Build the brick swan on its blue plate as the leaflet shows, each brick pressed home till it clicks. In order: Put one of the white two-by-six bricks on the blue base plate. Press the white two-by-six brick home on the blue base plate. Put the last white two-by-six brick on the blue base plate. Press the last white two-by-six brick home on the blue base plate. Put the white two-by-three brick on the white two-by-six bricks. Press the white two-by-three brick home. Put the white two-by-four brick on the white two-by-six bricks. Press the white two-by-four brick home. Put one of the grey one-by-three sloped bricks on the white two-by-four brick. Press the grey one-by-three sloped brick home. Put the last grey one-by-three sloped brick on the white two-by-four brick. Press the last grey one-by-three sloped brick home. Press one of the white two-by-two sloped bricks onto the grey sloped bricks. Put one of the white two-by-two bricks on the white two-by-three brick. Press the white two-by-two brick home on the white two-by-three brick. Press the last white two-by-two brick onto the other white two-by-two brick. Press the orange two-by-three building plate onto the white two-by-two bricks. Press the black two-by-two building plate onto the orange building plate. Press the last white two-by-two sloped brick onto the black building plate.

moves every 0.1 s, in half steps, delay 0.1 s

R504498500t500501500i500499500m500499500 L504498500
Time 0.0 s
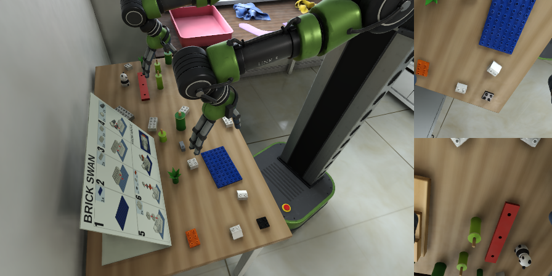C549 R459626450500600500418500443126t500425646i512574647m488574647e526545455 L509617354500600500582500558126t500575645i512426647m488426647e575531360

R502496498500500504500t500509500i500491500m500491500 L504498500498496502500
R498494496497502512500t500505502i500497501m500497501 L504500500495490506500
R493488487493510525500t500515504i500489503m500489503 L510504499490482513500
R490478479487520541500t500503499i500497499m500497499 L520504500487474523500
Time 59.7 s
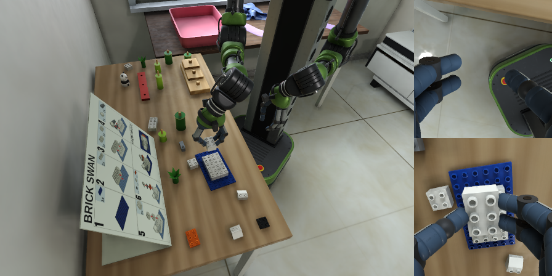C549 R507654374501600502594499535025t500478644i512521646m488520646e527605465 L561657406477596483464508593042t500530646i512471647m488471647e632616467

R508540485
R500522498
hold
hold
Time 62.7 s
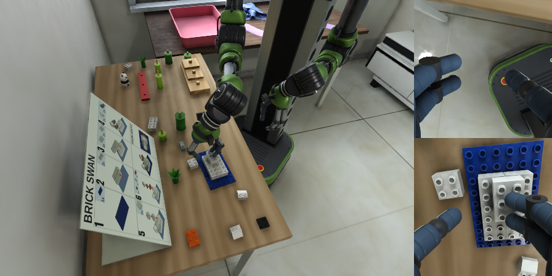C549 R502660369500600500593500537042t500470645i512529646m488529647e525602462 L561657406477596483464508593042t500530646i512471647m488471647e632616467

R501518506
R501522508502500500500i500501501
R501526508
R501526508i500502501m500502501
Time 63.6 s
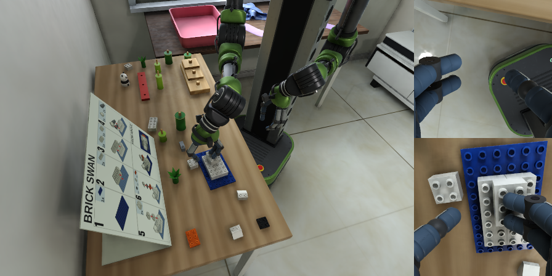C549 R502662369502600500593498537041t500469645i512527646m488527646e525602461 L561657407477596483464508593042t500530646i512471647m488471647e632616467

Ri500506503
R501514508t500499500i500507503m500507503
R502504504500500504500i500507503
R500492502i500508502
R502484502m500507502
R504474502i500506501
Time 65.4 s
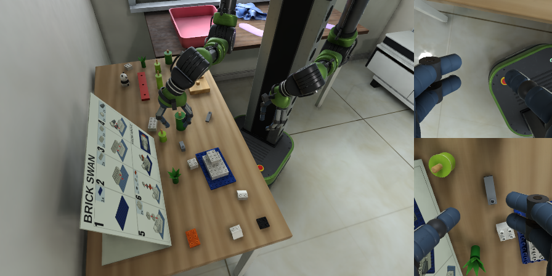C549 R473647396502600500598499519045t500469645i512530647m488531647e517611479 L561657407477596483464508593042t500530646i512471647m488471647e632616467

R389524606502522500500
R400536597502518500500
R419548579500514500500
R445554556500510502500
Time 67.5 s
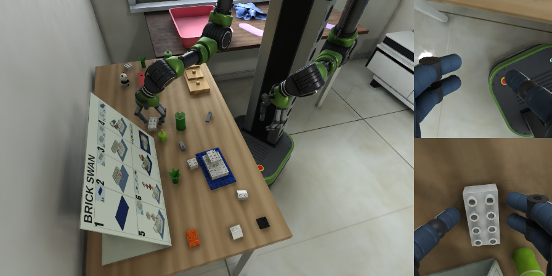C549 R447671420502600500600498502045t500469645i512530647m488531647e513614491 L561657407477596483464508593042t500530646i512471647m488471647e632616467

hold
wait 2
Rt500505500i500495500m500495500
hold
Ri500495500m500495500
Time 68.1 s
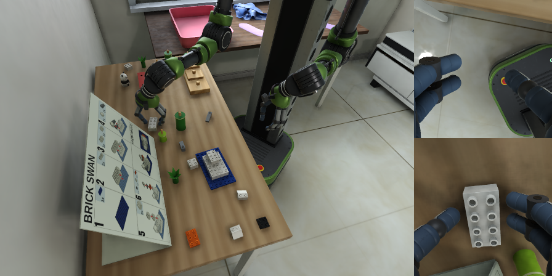C549 R447671420502600500600498502041t500471645i512528647m488529647e513614491 L561657407477596483464508593042t500530646i512471647m488471647e632616467

Rt500504500i500495500m500495500
Rt500504500i500495500m500495500
Rt500504500i500495500m500495500
Rt500504500i500495500m500495500
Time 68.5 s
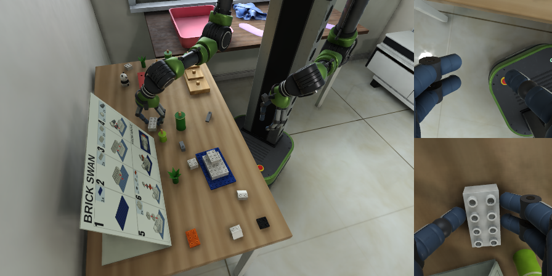C549 R447671420502600500600498502031t500475645i512523647m488523647e513614491 L561657407477596483464508593042t500530646i512471647m488471647e632616467

Rt500501500i500499500m500499500
Rt500511496i500491497m500492497
Rt500522491i500483494m500483494
Rt500529486i500477490m500477491
Rt500527487m500478491
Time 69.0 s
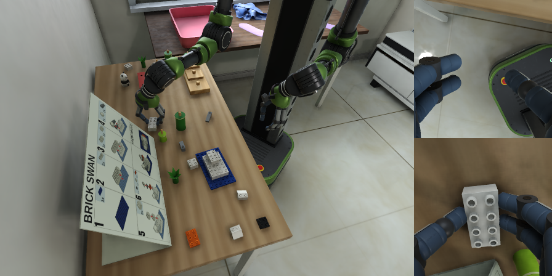C549 R447671420502600500600498502026t500478644i512521647m488521646e513614491 L561657407477596483464508593042t500530646i512471647m488471647e632616467

R502492502i500476491m500477491
R502480502
R504458498
R509430493500498502500
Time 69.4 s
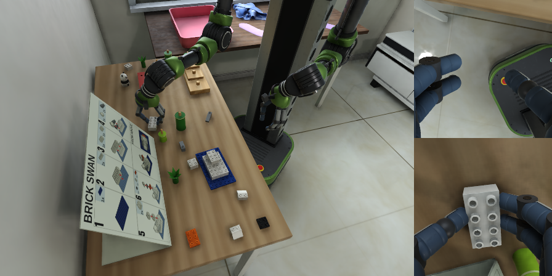C549 R447670420502600500600498502025t500479644i512521647m488521646e513614491 L561657407477596483464508593042t500530646i512471647m488471647e632616467

R527412475500494500500
R556406450500490500500
R585418423500486500500
R605436405500484500500
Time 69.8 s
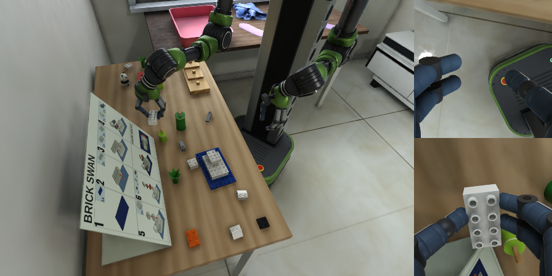C549 R452656415501600500600499506025t500479644i512521647m488521646e514614488 L561657407477596483464508593042t500530646i512471647m488471647e632616467

R616454396500482500500
R621470393500482498500
R623480393500480498500
R623488391500480498500
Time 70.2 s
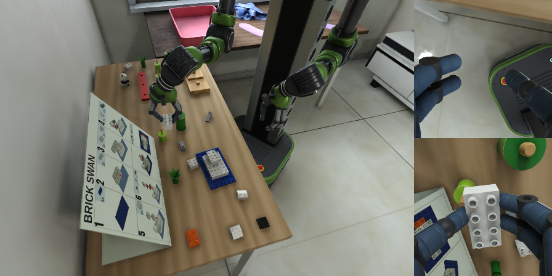C549 R469649400501600500599499515025t500479644i512521647m488521646e516612481 L561657407477596483464508593042t500530646i512471647m488471647e632616467

R623494391500478500500
R623498391498480500500
R621502393498480500500
R621508393498482498500
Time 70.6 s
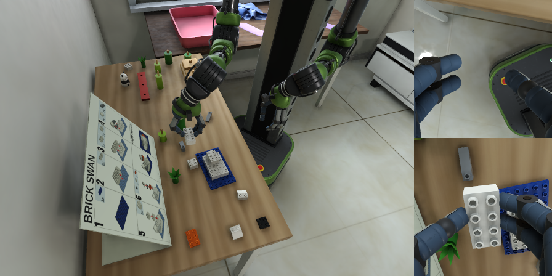C549 R492648379501600501596499528025t500479644i512521647m488521646e523605466 L561657407477596483464508593042t500530646i512471647m488471647e632616467

R610520402498486498500
R594534418498488498500t500525489i500476490m500476490
R565544445
R535544472498496500500
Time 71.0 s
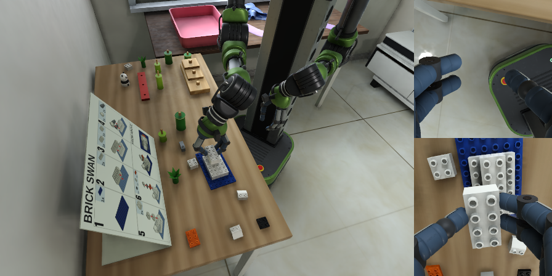C549 R508651364501600501594498535025t500479644i512521647m488521646e527598456 L561657406477596483464508593042t500530646i512471647m488471647e632616467

R513532489
R502516500
R500506502
hold
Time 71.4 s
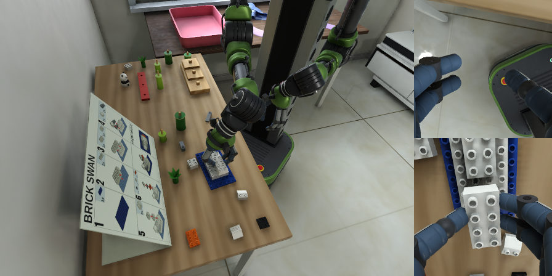C549 R513657360501600501593498537025t500479644i512521647m488521646e529595453 L561657407477596483464508593042t500530646i512471647m488471647e632616467

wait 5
R498496504
hold
hold
hold
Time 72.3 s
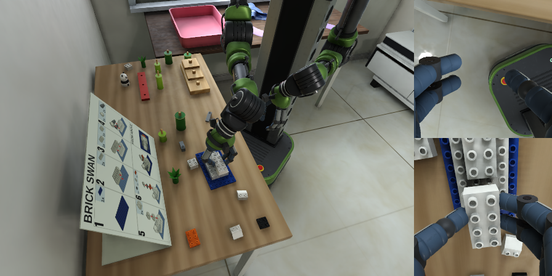C549 R513657360502600500593498537025t500479644i512521647m488521646e529596453 L561657406477596483464508593042t500530646i512471647m488471647e632616467

R500506504502502496500
R501514506505502493500
R499522508505502493500
R499526508
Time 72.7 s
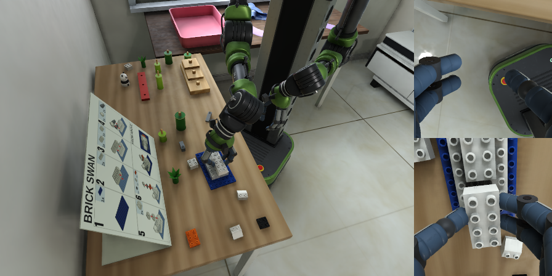C549 R513659361505600503593495536025t500479644i512521647m488521646e528595452 L561657406477596483464508593042t500530646i512471647m488471647e632616467

R499524506
R500520504
R499522506
R499524506
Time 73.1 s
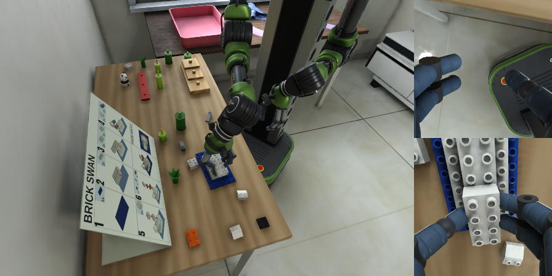C549 R513662361505600503593494536025t500479644i512521646m488521646e528594451 L562657407477596483464508593042t500530646i512471647m488471647e632616467

hold
hold
hold
R500502504
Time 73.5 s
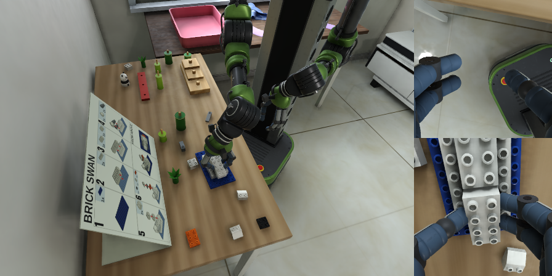C549 R513664361505600503593494536025t500479644i512521646m488521646e528594451 L561657406477596483464508593042t500530646i512471647m488471647e632616467

hold
hold
R499502506490500497500t500513496i500487496m500487496
R497502508481500494500t500499500i500499500m500499500
R497502512473500493500t500499500i500501500m500501500
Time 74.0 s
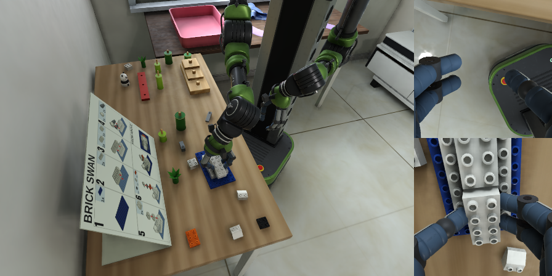C549 R513664361506600500593494536026t500478644i512521646m488521646e528597454 L561657406477596483464507593042t500530646i512471647m488471647e632616467

R497500512473500493500t500498500i500503500m500503500
R499498510480500496500t500497500i500504500m500504500
R499492506t500495500i500506500m500506500
R502472502t500494501
